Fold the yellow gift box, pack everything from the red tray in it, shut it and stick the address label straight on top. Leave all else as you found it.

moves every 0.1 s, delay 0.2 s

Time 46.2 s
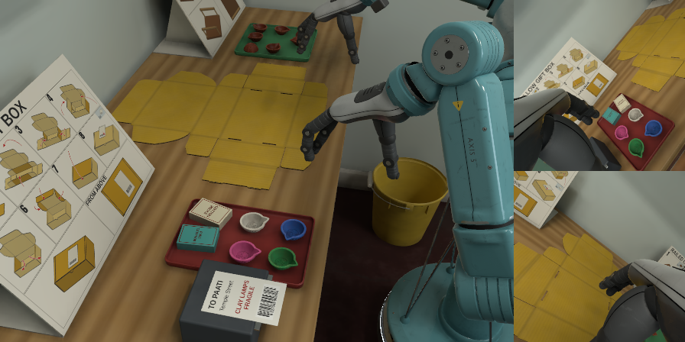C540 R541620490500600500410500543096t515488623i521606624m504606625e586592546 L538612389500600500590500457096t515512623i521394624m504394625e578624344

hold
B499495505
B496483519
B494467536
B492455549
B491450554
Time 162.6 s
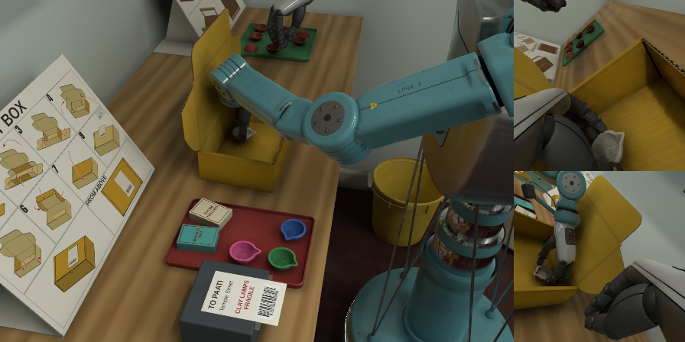C540 R519633530484598493410482460000t515541624i522551626m504550625e609592585 L497669490500600500498500400043t515483625i521425626m504425625e537614411

Rt500504499 L500501500t500497500
Ri499496499 L500502500t500499500i500501500m500501500
L500503500t500501500i500499501m500499500
Rt501503499 Lt500501500i500498501m500498500
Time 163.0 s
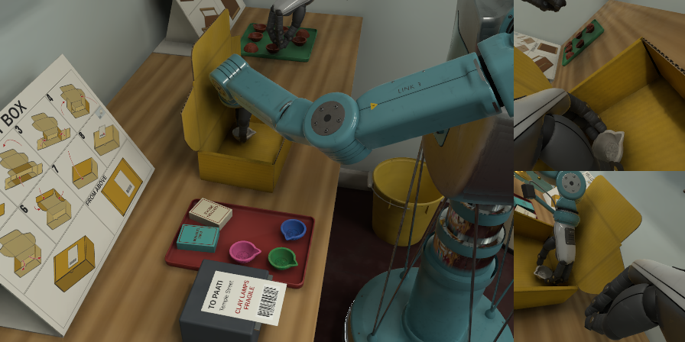C540 R519633530484598493410482460000t515541624i521551626m504550625e609592585 L497669490500600500498500400043t516483625i521425625m504425625e537614411

Rt501502499i500498499 Lt500502500i500498500m500497500
Lt500503500i500497500m500497500
L501497500t500506500i500493500m500494500
L503478499t500509500i500490500m500491500
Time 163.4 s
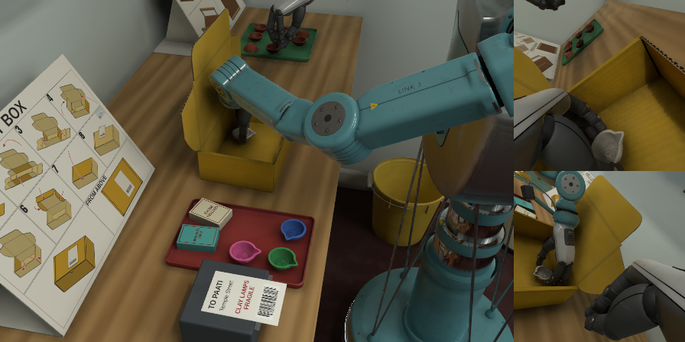C540 R519633530484598493410482460000t514540625i521549625m504549625e609592585 L497670490500600500498500400048t516485625i521423626m504422625e537614411

L505459497i500492499
L506452493i500496499e488486481
L505457488
L500471475
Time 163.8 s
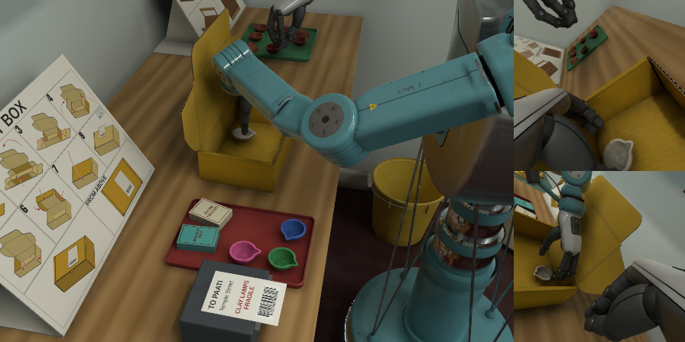C540 R519633530484598493410482460000t514539625i521549625m504549625e609592585 L499656489500600500498500400065t515493625i521413625m504413625e534611405

L495484462
L492494452
Rt500504498i501501500 L491498449t500499500
L490500447500501499500
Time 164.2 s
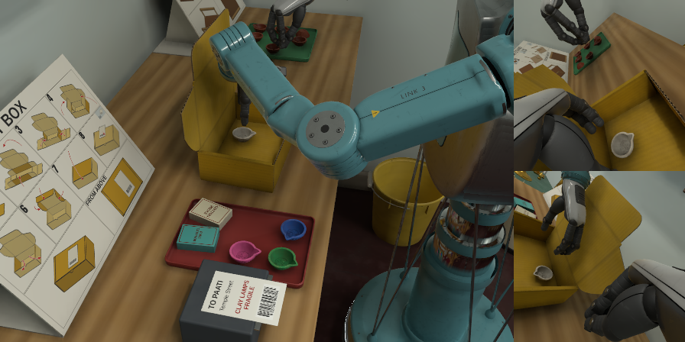C540 R519633530484598493410482460000t514539625i521549625m504549625e609592585 L497648475500600500499500400066t515494625i521413625m504413625e533609392

L490500447
Ri500501500 L490500447
L490500447
Ri500501500 L491500447e509493466
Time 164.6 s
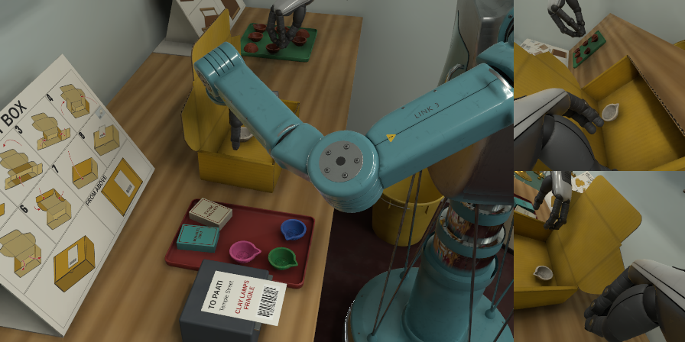C540 R519633530484598493410482460000t514539624i522548625m504549625e609592585 L493647453500600500498500400065t515493625i521413625m504413625e536609376

L492501448
L496503448
L502505449500501500500
L508507449
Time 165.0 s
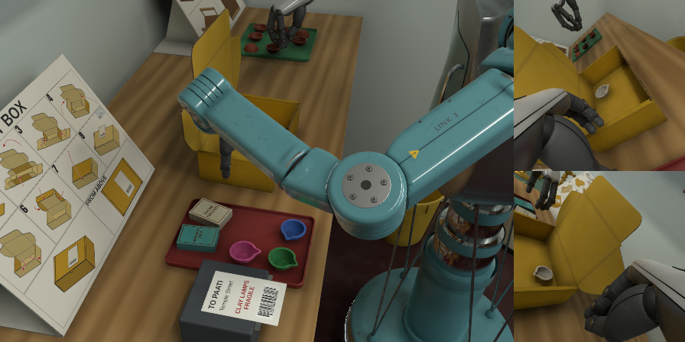C540 R519633530484598493410482460000t514539624i521548625m504549625e609592585 L490648430500600500498500400065t515493625i521413625m504413625e541607362

Rt501503499 L513509450
L516511450
L516512453
Rt500504499i500502500 L512520466499501500500
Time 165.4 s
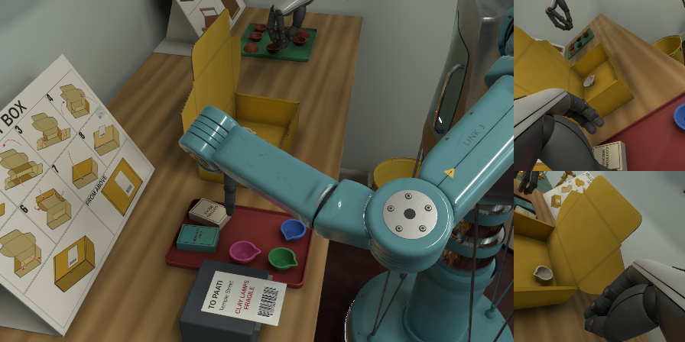C540 R519633530484598493410482460000t514539624i521548625m504549625e609592585 L495651409500600501497501400065t515493625i521413625m504413625e551606347

L508526480
L504519491
Ri501502500 L501507497
hold
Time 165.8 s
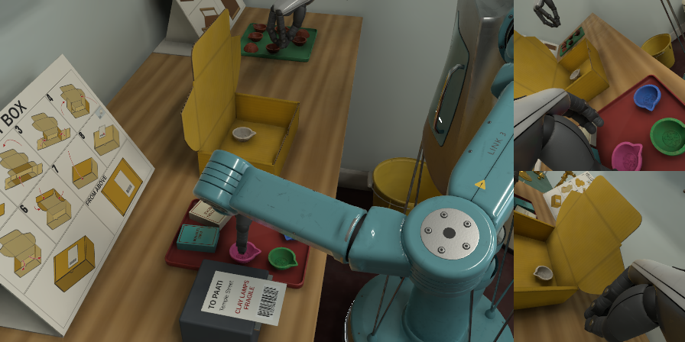C540 R519633530484598493410482460000t514539624i521548625m504549625e609592585 L499660399500600500496500400065t515493625i521413625m504413625e557606342

hold
L500507500t500496500i500506500m500506500
Rt500503499i500502500 L500515500t500491500i500511500m500511500
Ri500502500 L500519500t500490500i500511500m500511500
Ri500502500 L500517500t500491500i500505500m500505500e499504503
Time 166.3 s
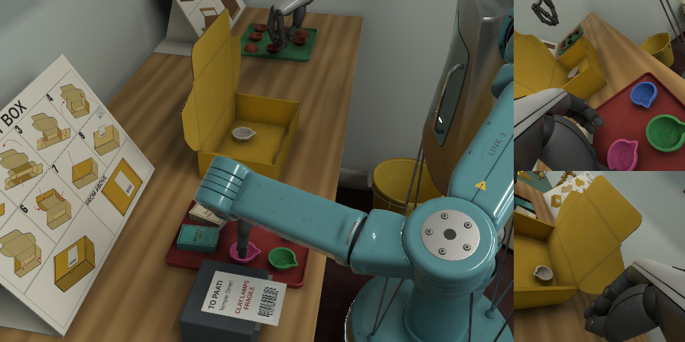C540 R519633530484598493410482460000t514539624i522548625m504549625e609592585 L499662399500600500496500400060t516491625i521416625m504416626e557607343

L500514500t500497500i500503500m500503500e499502502
L500511500t499501500i500501500m500501500
L500506500t500498499i500504499m500503499
Lt500494498i500505499m500504499
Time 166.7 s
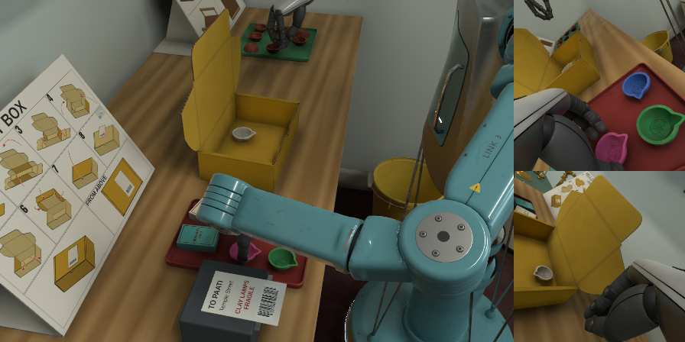C540 R519633530484598493410482460000t514539624i521548625m504549625e609592585 L499668399500600500496500400043t516482625i521424625m504424626e557609344

Lt501492498i500505499
Lt500491499i500506500
Lt500490499m500504499
Lt500489499i500507499
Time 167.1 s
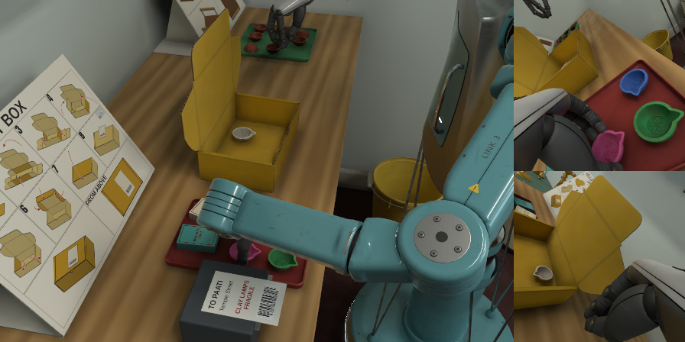C540 R519633530484598493410482460000t514539624i521548625m504549625e609592585 L499669399500600500496500400041t516482624i521426625m504426625e557609344

Lt501491499
L500497500t501493499i500505499
L500481500t501495500i499503500m500503500
L499464502t500496500i499502500m500502500
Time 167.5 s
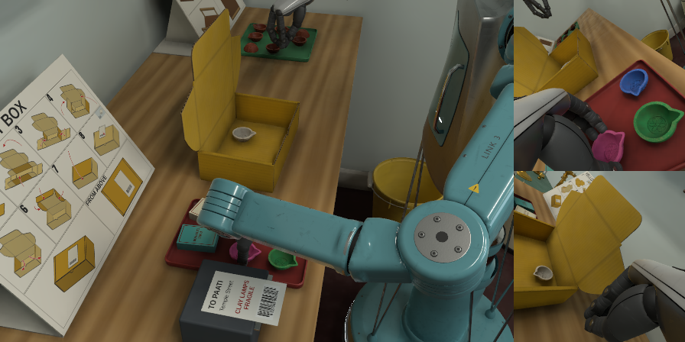C540 R519633530484598493410482460000t514539624i521548625m504549625e609592585 L499669399500600500496500400041t515482624i521427625m504426625e557609344

L497459510t500497500
L493465519t500497500i500502500m500501500
L488475533t500498500i500501500
L484482544501499499500
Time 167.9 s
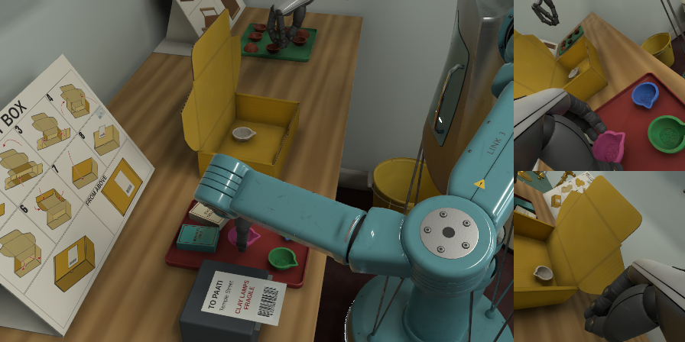C540 R520633530484598493410482460000t514539624i521548625m504549625e609592585 L498656401499600500496500400042t515483625i521426626m504426625e554605343

L484487551
L488489553t500498500
L496492553
L504494553500499501500
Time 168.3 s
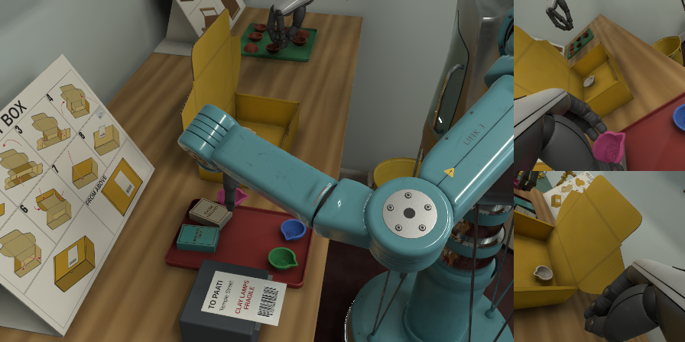C540 R519633530484598493410482460000t514539624i521548625m504549625e609592585 L492649420501600500497500400042t515484625i521426626m504426626e544607357

L513496552e489503524
L519498552
L522498552
L523499553t500498500
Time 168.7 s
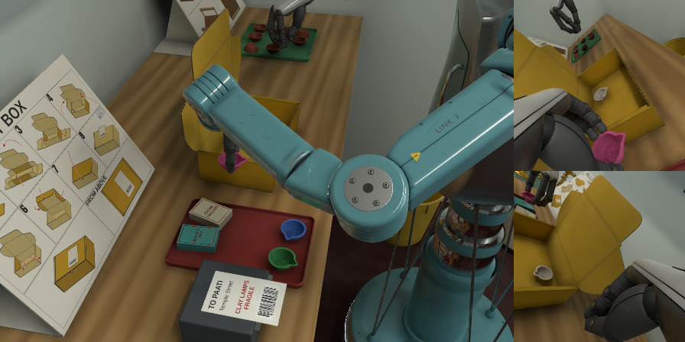C540 R519633530484598493410482460000t514539624i521548625m504549625e609592585 L495646442500600500498500400043t515484625i521426626m504426626e538608368

L523499553
L523500553
L521505552
L518512549
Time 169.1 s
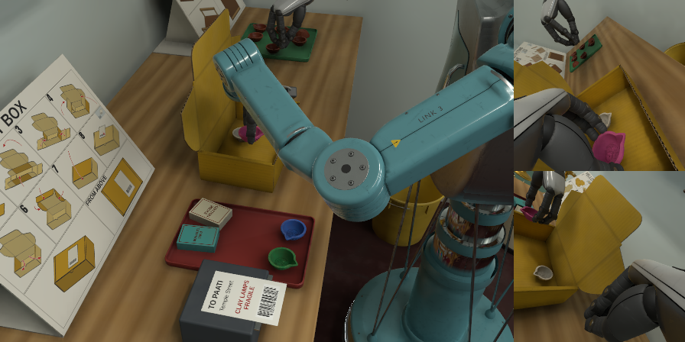C540 R519633530484598493410482460000t514539624i521548625m504549625e609592585 L504646464500600500498500400043t515484625i521426626m504426626e535611382

L514522541
L510530531
L505538517
L502541505
